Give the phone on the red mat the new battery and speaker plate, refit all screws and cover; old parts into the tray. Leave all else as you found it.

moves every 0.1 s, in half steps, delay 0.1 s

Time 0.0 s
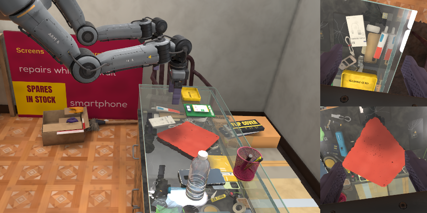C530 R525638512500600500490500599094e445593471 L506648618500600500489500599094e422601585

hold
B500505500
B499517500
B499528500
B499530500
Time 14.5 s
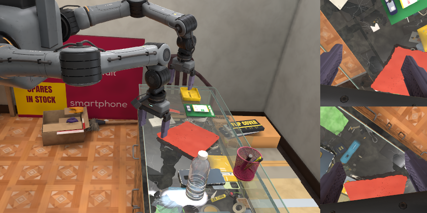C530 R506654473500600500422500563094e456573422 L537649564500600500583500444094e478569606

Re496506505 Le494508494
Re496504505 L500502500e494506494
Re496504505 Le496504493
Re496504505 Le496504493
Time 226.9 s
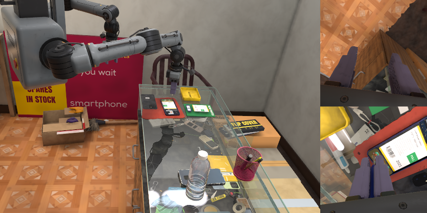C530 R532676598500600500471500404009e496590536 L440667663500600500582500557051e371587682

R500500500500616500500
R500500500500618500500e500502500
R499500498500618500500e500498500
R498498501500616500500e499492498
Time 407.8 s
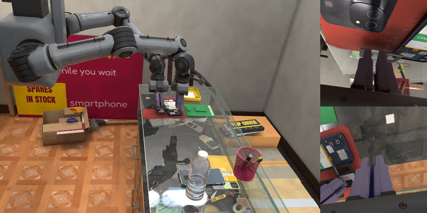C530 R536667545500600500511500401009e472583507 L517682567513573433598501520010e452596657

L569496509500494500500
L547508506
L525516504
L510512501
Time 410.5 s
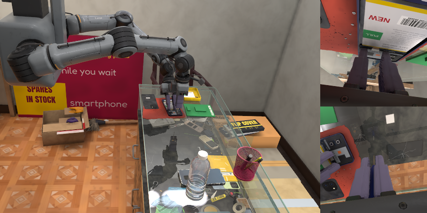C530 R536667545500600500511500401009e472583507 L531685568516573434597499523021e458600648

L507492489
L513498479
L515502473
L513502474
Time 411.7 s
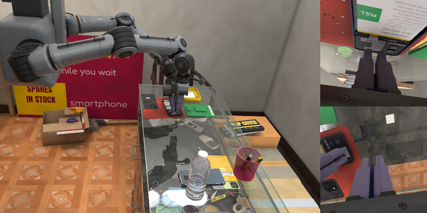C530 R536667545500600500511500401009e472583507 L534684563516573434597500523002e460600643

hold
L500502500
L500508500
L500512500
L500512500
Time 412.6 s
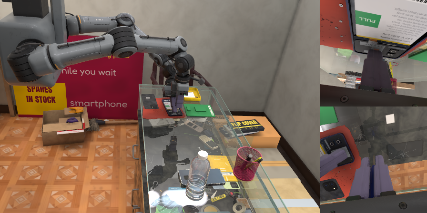C530 R536667546500600500511500401009e472583507 L534685563516573433597500523000e460602642

hold
hold
hold
L497498502
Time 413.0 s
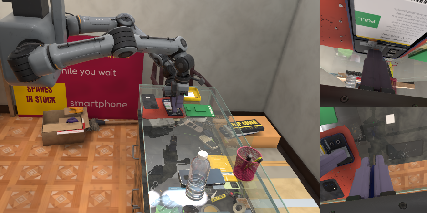C530 R536667545500600500511500401009e472583507 L534685563516573433597500523000e460602642

L493484508503500501540
L480474525509502500540e489458518
L467474546517502502540
L450478565525504504540
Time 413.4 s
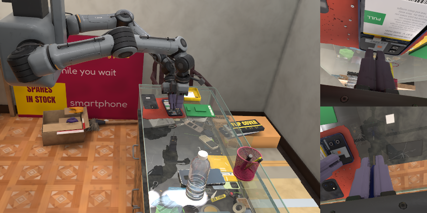C530 R536667545500600500511500401009e472583507 L531681567515576437597499522012e459598645

L439480578530506504531
L435480585532506505500e468448537
L434480586533506506500e466460538
L433478584532506507500e465464536
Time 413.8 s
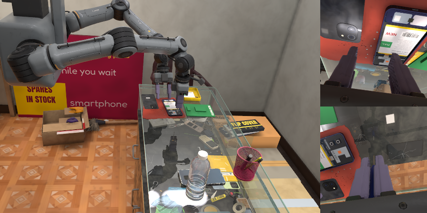C530 R536667545500600500511500401009e472583507 L518677584511589455598497519050e453585653

L431480585532506507500e466468533
L432478587533506506500e467472530
L434478586533506506500
L435478585532506507500e468478525
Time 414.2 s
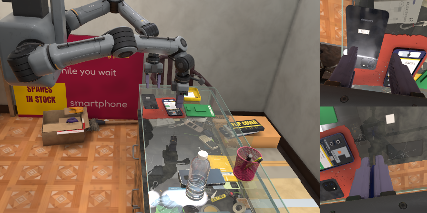C530 R536667545500600500511500401009e472583507 L503672603506597478599497514050e444578661

L438478581530506508500e471482521
L450482565525506507500
L463486548517504506500
L480492525509502504500
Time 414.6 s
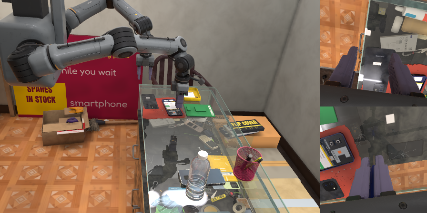C530 R536667545500600500511500401009e472583507 L492668618502600495600499510050e438573666

hold
L500500500
hold
hold
R501500497 B500500501
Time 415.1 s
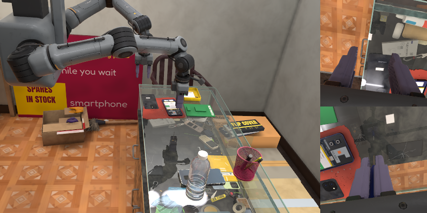C530 R536667545500600500511500401009e472583507 L490667621500600499600500509050e437572667

R499500494500502500500 B500500503
R500500491 B500500504
R500500488500502500500 B500500506
R500500484500504500500 B500499508
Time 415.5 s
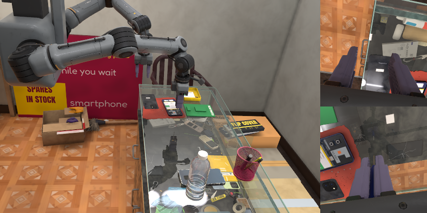C530 R536667545500600500510500401009e473582506 L489667622500600499600500510050e436572667

R500500479500504500500 B500499509
R500500475500504500500 B500500510
R500500475500504500500 B500500512
R499498473500506500500 B500499514
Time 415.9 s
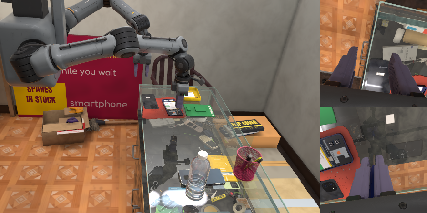C530 R536667545500600500510500401009e475581504 L487667625500600499599500513050e432572668

R498498469500506500500 B499499515
R500500463500506500500 B499499516
R500500463500508500500 B500499518
R499500462501508502500 B500499519
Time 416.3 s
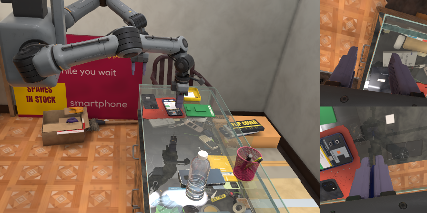C530 R536667545501600500510499401009e477580501 L483667629500600499599500517050e427572670

R500500459500508500500 B500499520
R499502457500508500500 B500499521
R499500457500508500500 B500499521
R499498454500508500500 B500499522
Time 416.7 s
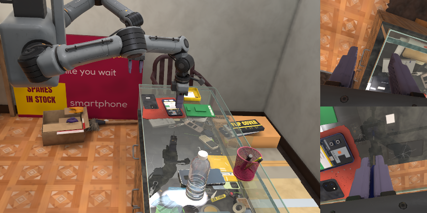C530 R536667545500600500510500401009e481579497 L478667635500600499597500523050e419572673

R498500453500508500500 B500499523
R498500453500510500500 B499498523
R498500451500510500500 B499498523
R498500448500510500500 B500499524
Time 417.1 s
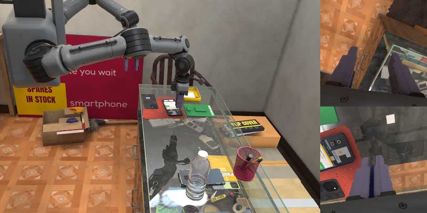C530 R536667546501600500510500401009e485578494 L471667642500600499595500530050e410572675

R499500450500510500500e497488458 B500499524
R500500452500508500500e497490458 B500499524
R499500450500508500500 B500499523
R499500450500510500500 B500499523
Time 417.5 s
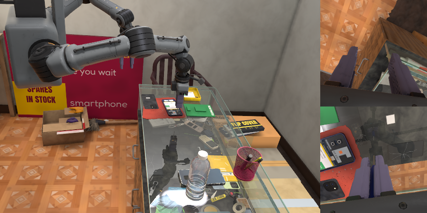C530 R536667546501600500511500401009e489576491 L464667648500600499593500537050e400572676

R499498454500510500500 B499499523
R498500455499508503500 B499499523
R499500454498508501500 B500498522
R500500456500508500500 B500498521
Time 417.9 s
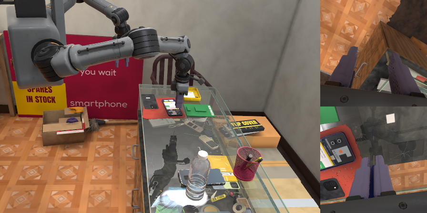C530 R536667546500600500511500401009e493576490 L456667654500600499590500544050e391572677

R500500456500508500500 B500499520
R498502460500508500500 B500499519
R498500464500508500500 B500499518
R501498465500506500500 B500499517
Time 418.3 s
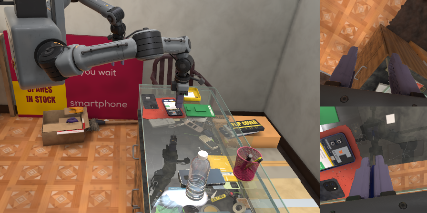C530 R536667546500600500511500401009e496577488 L449667658500600499587500549050e383572677

R500500468500506500500 B500499516
R499500470500506500500 B500500514
R499500473500504500500 B500500512
R499500478500504500500 B500499511
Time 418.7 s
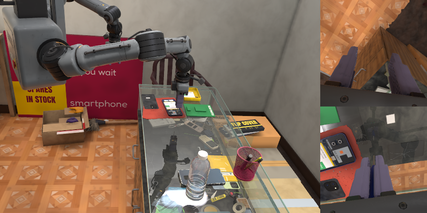C530 R536667546500600500511500401009e498577486 L444667661500600499585500553050e377572677

R502500478500504500500 B499499510
R502500483500504500500 B499500509
R498500488 B500500507
R500500491500502500500 B500500505
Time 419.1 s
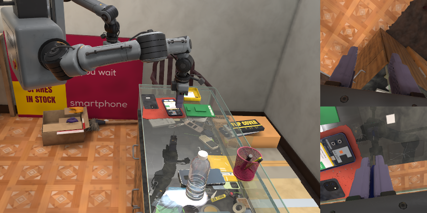C530 R536667547500600500511500401009e499578486 L440667662500600499583500556050e372572677

R503498494 B500500503
hold
hold
R500500500
hold
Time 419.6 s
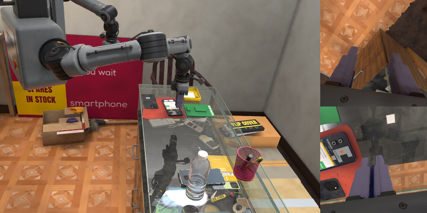C530 R536667547500600500511500401009e500578486 L440667663500600499582500557050e371572677

hold
R494502510500472500500
R488506519500442500500
R482508529500420500500
R479510532500408500500
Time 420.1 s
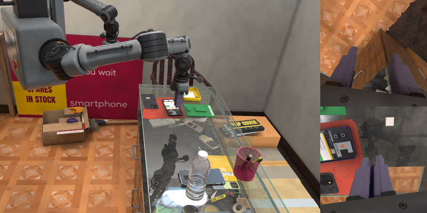C530 R535668549500600500532500405009e500577487 L440667663500600499582500557050e371572677

R478510533500402500500e497482531
R478510533500400500500e500492528
R478510533500400500500e503504526
R478512533500400500500e501502527
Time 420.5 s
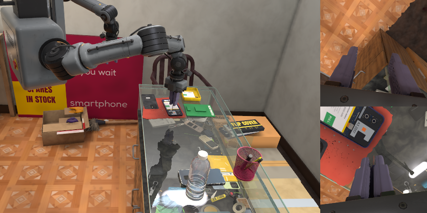C530 R530670556501600500588500452009e500575493 L440667663500600500582500557050e371572677

R478510533500398500500e503506526
R478510533500398500500
R479510535500400500500e501502530
R479510532500402500500e501506530
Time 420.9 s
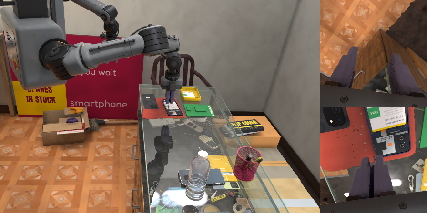C530 R525672564501600500596499528009e500576499 L440667663500600500582500557050e371572677

R482508529500414500500
R485506522500432500500
R491502512500462500500
R498500504500486500500
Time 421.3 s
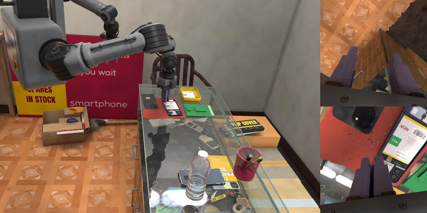C530 R521674570500600500560499580009e500575504 L440667663500600499582500557050e371572677

hold
hold
R496510500
R491518500
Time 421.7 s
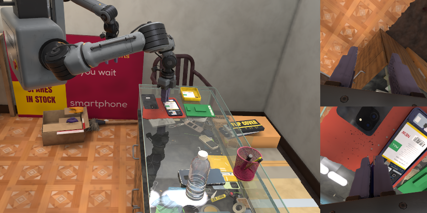C530 R520674570500600500555500584009e500575505 L440667663500600499582500557050e371572677

R493518499
R497514499
R500512500
R500508500
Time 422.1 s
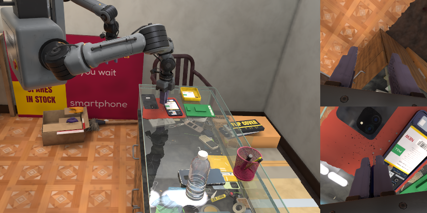C530 R519678570500600500555500584009e500577505 L440667663500600499582500557050e371572677

R500504500
R500504500
hold
hold
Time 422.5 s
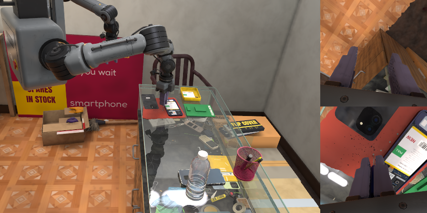C530 R519680570500600500555500584009e501578506 L440667663500600499582500557050e371572677

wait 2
R500498500
R500492500
R500482500
R502476499
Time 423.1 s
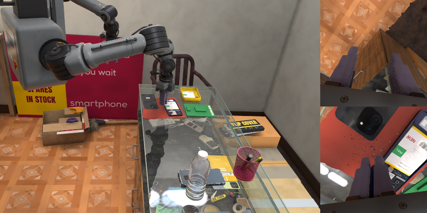C530 R519679570500600500555499584009e501577505 L440667663500600499582500557050e371572677

R511480496498500501500
R524488493
R532496491
R532500491
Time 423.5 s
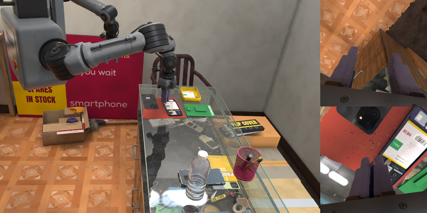C530 R522675570500600500555500584009e500576505 L440667663500600499582500557050e371572677

R522508494
R510514497
R502510499
hold
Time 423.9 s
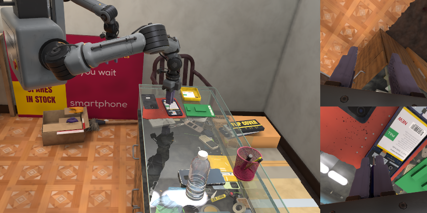C530 R527676568500600500555500584009e500577505 L440667663500600499582500557050e371572677

hold
R500504500
R500506500
R500508500
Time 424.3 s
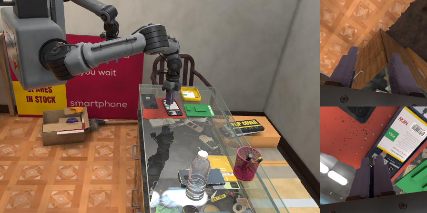C530 R527677568500600500555500584009e501577505 L440667663500600499582500557050e371572677

R500506500
hold
hold
hold
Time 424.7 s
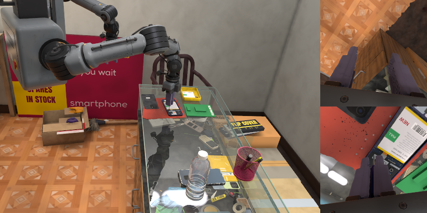C530 R527678568500600500555500584009e501578506 L440667663500600499582500557050e371572677

hold
R500500500
R500490500
R498482501
R487482505
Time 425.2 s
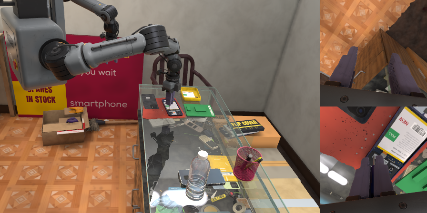C530 R527676568500600500555500584009e501577505 L439667663500600499582500557050e371572677

R474490510
R470496512
R475498509
R487500505
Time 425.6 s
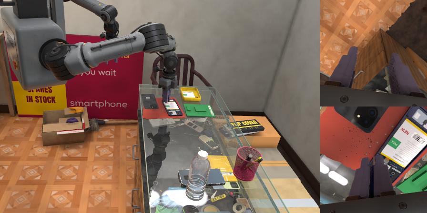C530 R521675570500600500555500584009e500576505 L439667663500600499582500557050e371572677

hold
hold
hold
R495508498
R492516498
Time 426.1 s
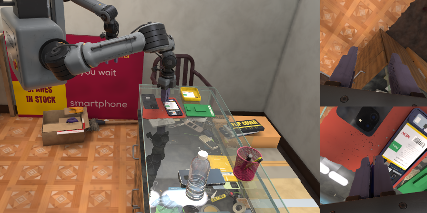C530 R520675571500600500555500584009e500576506 L440667663500600499582500557050e371572677

R493518499
R497516499
R500510500
R502506499
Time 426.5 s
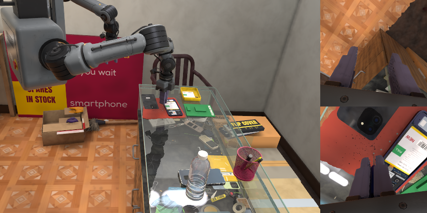C530 R519678570500600500555500584009e501577506 L440667663500600499582500557050e371572677

R500506500
R500506500
hold
hold
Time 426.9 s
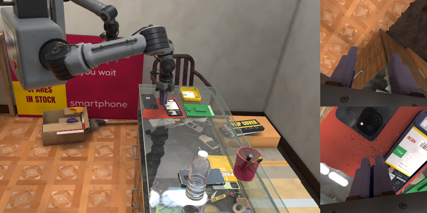C530 R519680570500600500555500584009e501578506 L440667663500600499582500557050e371572677

hold
hold
R500496500
R500492500
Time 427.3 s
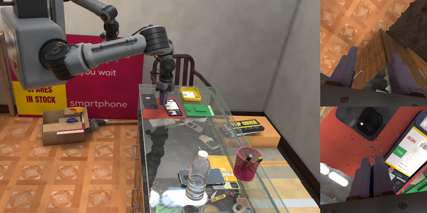C530 R519680570500600500555500584009e501578506 L440667663500600499582500557050e371572677

R500484500
R502478499
R512480498
R524486493
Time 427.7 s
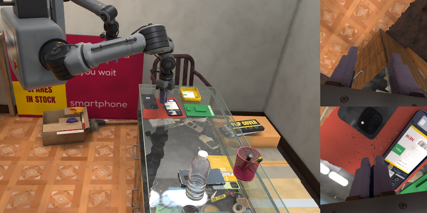C530 R519676570500600500555500584009e500577505 L440667663500600499582500557050e371572677

R532494491
R534502490
R522508494
R508512498
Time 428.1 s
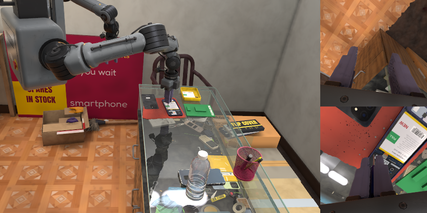C530 R525675568500600500555500584009e500576505 L440667663500600499582500557050e371572677

R500510500
hold
hold
hold
hold
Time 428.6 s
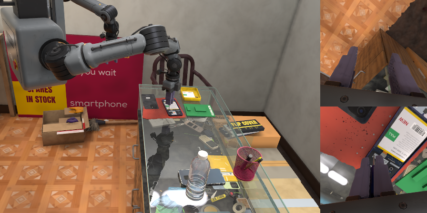C530 R526677568500600500555500584009e501577505 L440667663500600499582500557050e371572677

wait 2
R500502500
R500506500
R500508500
R500506500
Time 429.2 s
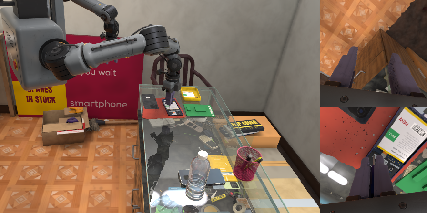C530 R526677568500600500555500584009e501578505 L440667663500600499582500557050e371572677

R500504500503500501500
hold
R500500500500500500500
hold
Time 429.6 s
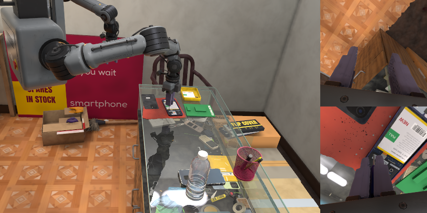C530 R527678568500600501555499584009e501578504 L440667663500600499582500557050e371572677

hold
hold
hold
hold
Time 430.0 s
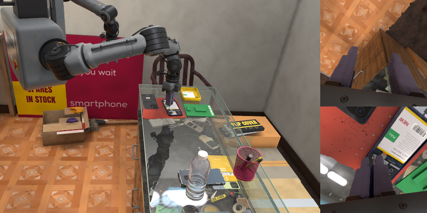C530 R527678568500600500555500584009e501578505 L440667663500600499582500557050e371572677

R500490500
R497480499
R487482505
R476490511
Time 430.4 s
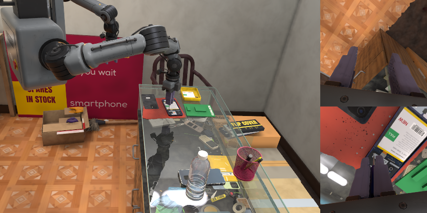C530 R526676568500600500555500584009e501577504 L440667663500600499582500557050e371572677

R472496511
R475500509e497492506
R485500506
hold
